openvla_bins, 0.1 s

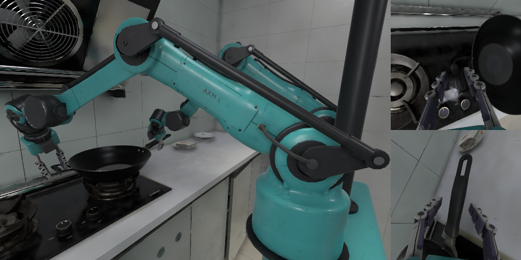R -221 69 1109, -23 48 85, 68 70 -21, 69. L -502 137 723, -11 77 63, 56 -48 68, 42. Camera 458, 2 -98 -20

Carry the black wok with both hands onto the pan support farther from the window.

130 125 121 128 128 128 153 129 122 123 128 128 128 93
